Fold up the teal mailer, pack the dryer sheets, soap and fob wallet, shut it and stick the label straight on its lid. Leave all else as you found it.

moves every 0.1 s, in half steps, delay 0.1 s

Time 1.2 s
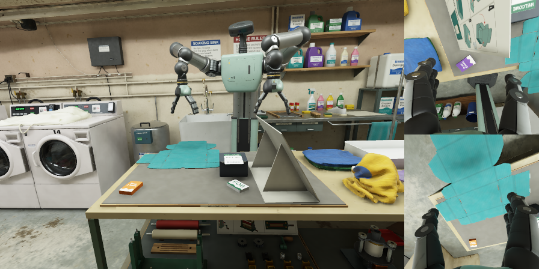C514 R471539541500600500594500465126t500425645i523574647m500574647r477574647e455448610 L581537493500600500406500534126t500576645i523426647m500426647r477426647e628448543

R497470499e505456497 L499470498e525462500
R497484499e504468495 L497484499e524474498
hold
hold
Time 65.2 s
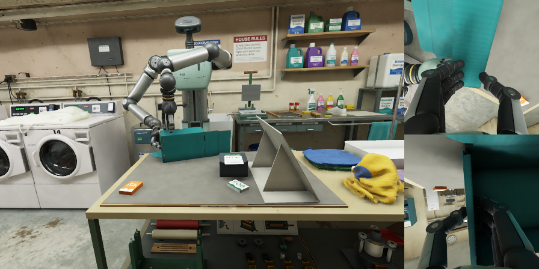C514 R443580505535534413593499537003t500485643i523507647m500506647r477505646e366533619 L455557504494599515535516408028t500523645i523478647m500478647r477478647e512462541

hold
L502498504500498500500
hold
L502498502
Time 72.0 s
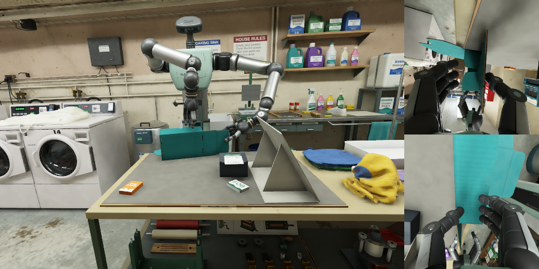C514 R481555519493598519468479592028t500476645i523522647m500522647r477522647e429454544 L528579530412548494512510401050t500535645i523467647m500467647r477467647e614487586

R495506510 L510498540500494500500
L543500526
L565500511
L564500499
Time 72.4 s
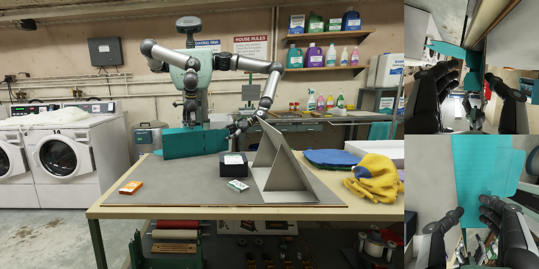C514 R480556521493598519467479592028t500476645i523522647m500522647r477522647e428454544 L532580538413548490516510402050t500535645i523467647m500467647r477467647e618485593

R498500502 L551500477500504500500
L533498450500508500500
L518498431500510500500
L512498427502510500500
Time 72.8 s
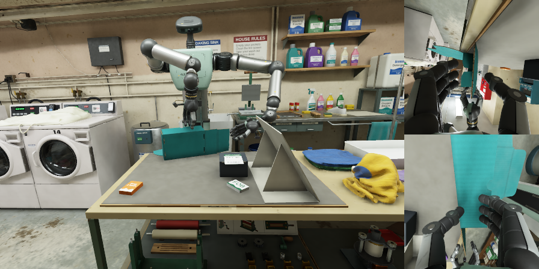C514 R480556521492598519467479592028t500476645i523522647m500522647r477522647e428454544 L544580533412547493514510401050t500535645i523467647m500467647r477467647e617484592

L509496443500508500500
L505496476
hold
hold
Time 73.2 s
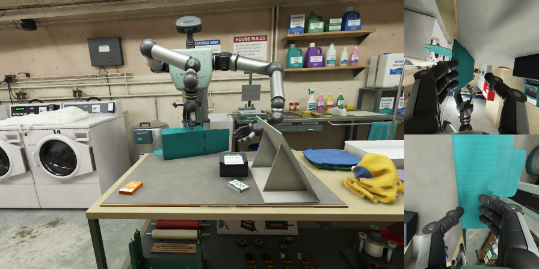C514 R480557521493598520467479592028t500476645i523522647m500522647r477522647e428454544 L546580521412547498508511401050t500535645i523467647m500467647r477467647e612486583

hold
hold
hold
L498500500
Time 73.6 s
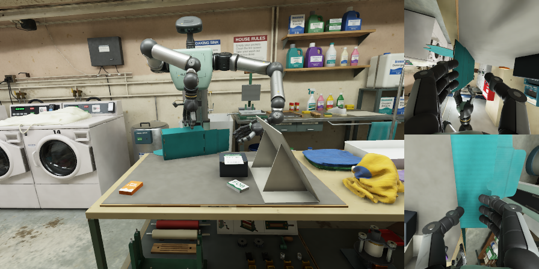C514 R480556521493598519467479592028t500476645i523522647m500522647r477522647e428454544 L546580522412547498508510401050t500535645i523467647m500467647r477467647e613486583

R500498502
hold
hold
hold
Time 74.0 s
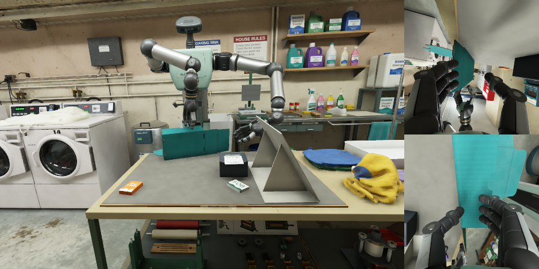C514 R480556521493598519467479592028t500476645i523522647m500522647r477522647e429454544 L546580521412547498508510401050t500535645i523467647m500467647r477467647e612487583

R507504512500506498500 L488498497500502500500
R513510517500512498500 L476498491500506500500
R509514514500510498500 L469498490500508500500
R502516506 L472498491500508500500
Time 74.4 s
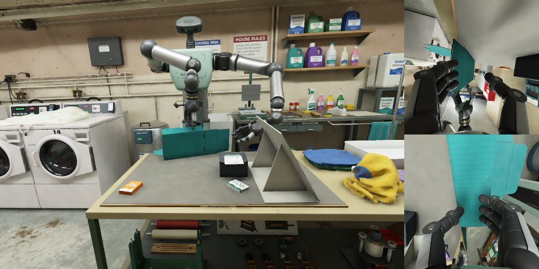C514 R482558522494598520471479594028t500476645i523522647m500522647r477522647e428456544 L544580520412547500506510401050t500535645i523467647m500467647r477467647e611487580

R498516504500500500500 L472496491500508500500
R498518504 L472496497500506500500
R498518504 L464494534500502502500
Rt500496502 L456490572500496504500e528492539
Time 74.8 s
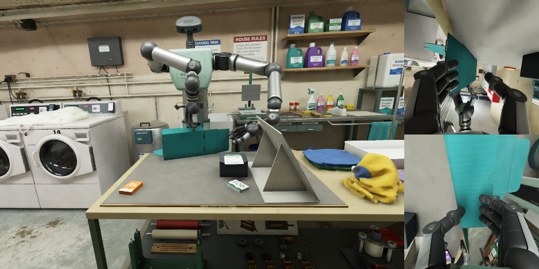C514 R483560523495598519473480594025t500480644i523523647m500523647r477522647e428457544 L538580518412547505500510401050t500535645i523467647m500467647r477467647e608488576

Rt500494502m500499499 L446488587500490506500
Rt500492503i500499499 L438488579501488510500
Rt500490504 L425490570499486512500
R496512506t500489504i500499500 L415490558499484514500
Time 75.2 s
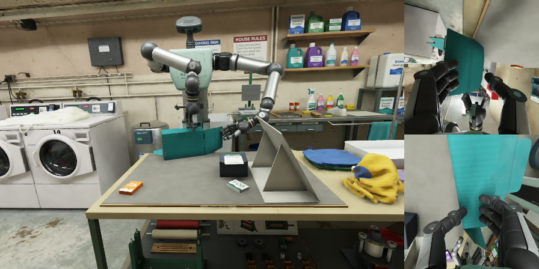C514 R483560522495598519473480594022t500482642i523522647m500522646r477522647e429458543 L527578534410543500506511401050t500535645i523467647m500467647r477468646e614487586

Rt500488504 L412492541499482514500
Rt500487505 L409498531499482514500r500498500
Rt500486505 L417506518499480512500
Rt500485505i500501500 L428514510499476510500e476548491
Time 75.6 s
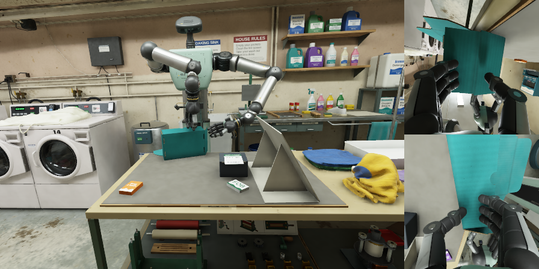C514 R483560523495598519473481594022t500481643i523521647m500522646r477521647e428457543 L508577544407533488517511402050t500535645i523467647m500467647r477468646e614494589

Rt500485505 L444512505498464504500
Rt500485504 L460506502498450500500
Rt500485504 L470502502500440496500
Rt500485504r500501500 L474500499502438494500r500499501
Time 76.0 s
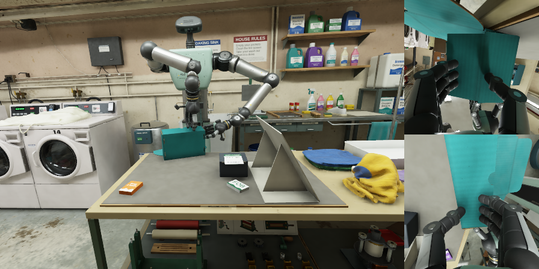C514 R483560522495598518473481594025t500479644i523522646m500522646r477521647e428457543 L496579544412529463542511410050t500534645i523467647m500467647r477467646e610504591

Rt500485504 L476498493502436492500
L477498489502434492500t500499500i500501500m500501500r500500501e437596521
L481500487502434492500r500501500e413610524
Rr500502500 L483502485502434492500t500501500i500502500m500502500r500502500e390618540
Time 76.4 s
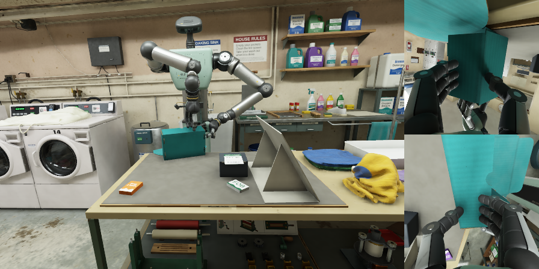C514 R483559522495598518473482594029t500475645i523521646m500522646r477521646e428457544 L492579543440533428579509439050t500534645i523467647m500467647r477466647e601520597

L485502483502434492500t500497500e367620571
Rt500490502i500502501m500501501 L487502483502436492500t500494499i500503499m500503499r500504499e351608598
Rt500491502r500502501 L495502482502442492500e355582598
Rt500492502i500503501r500502501 L501502480502452494500t500494499i500503499m500503500e372554581
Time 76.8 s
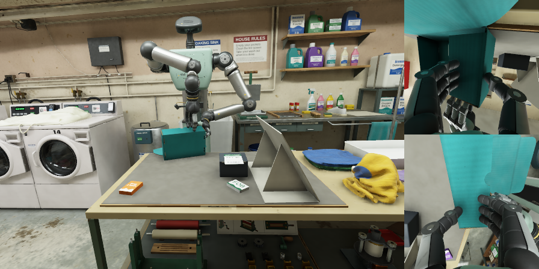C514 R483559522495598518473482594030t500473646i523520646m500521646r477521646e428457544 L490579539480536409598506481046t500533645i523469647m500469646r477467646e575544611

Rt500494501i500503501 L505502478502462494500r500504500e395532559
Rt500496501 L507502478502468496500t500496499i500502500m500502500r500505500e408520543
Rt500503499i500499500m500499500r500499500 L507502476500472496500t500497500i500502500e419512530
Rt500509498i500497499m500497499r500497499 L509502476500474496500e421508526
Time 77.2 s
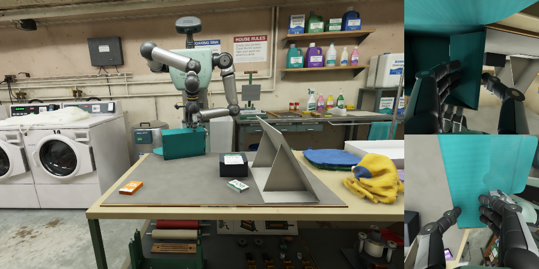C514 R483559522496598517473482595033t500471646i523522646m500522647r477523647e428457544 L491580535509538408599502510039t500528644i523471646m500472646r477468646e552553625

Rt500513497i500495499m500495499r500494499 L507502476502474498500e419502522
Rt500513497i500494498m500494498r500494498 L507502474502476498500t500497500i500502500m500502500r500504500e419498516
Rt500496503i500503501m500503501r500502501 L507502472498484498500i500503500m500503500r500504500e440496511
Rt500491504r500504501 L507502472496492498500r500504500e466498508
